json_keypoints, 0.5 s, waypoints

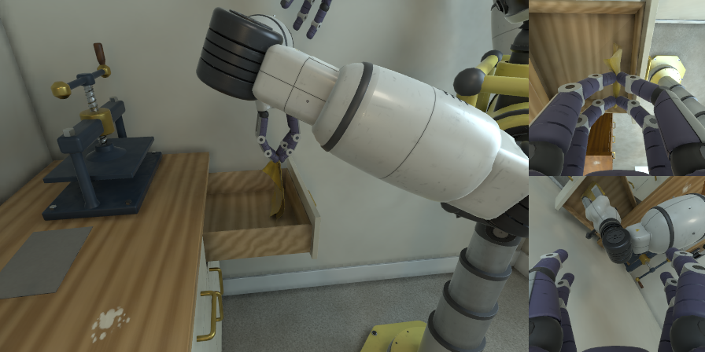R 654 87 1360, 39 42 -82, -20 91 36, 202, tips 29 -117 235, 29 116 235, -29 116 235, -29 -116 235. L 660 153 930, -5 5 -100, -71 -71 0, 0, tips 30 10 236, 29 -14 236, -29 -13 236, -29 10 236. Camera 82 948 1350, 56 -69 -46, -78 -62 -1
{"right": {"points": [607.3, 37.3, 1458.9, 676.2, -13.7, 1319.9, 631.5, 187.9, 1400.5], "thumb": [29.5, -116.6, 234.6], "index": [29.5, 116.5, 234.7], "middle": [-29.5, 116.5, 234.7], "ring": [-29.5, -116.4, 234.7]}, "left": {"points": [665.9, 146.7, 1049.4, 652.5, 145.8, 929.7, 666.6, 159.9, 929.7], "thumb": [29.8, 10.4, 236.0], "index": [29.5, -13.6, 236.2], "middle": [-29.5, -13.0, 235.8], "ring": [-29.5, 9.8, 235.8]}}

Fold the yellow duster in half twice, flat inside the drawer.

{"right": {"points": [607.1, 36.8, 1459.0, 676.1, -14.0, 1319.9, 631.3, 187.5, 1400.8], "thumb": [29.5, -116.6, 234.7], "index": [29.5, 116.3, 234.7], "middle": [-29.5, 116.3, 234.7], "ring": [-29.5, -116.3, 234.7]}, "left": {"points": [658.6, 131.2, 1084.3, 642.9, 133.2, 964.9, 657.0, 147.4, 965.0], "thumb": [29.6, -0.3, 231.6], "index": [29.5, 1.4, 230.2], "middle": [-29.5, 1.5, 230.0], "ring": [-29.5, -3.4, 229.9]}}
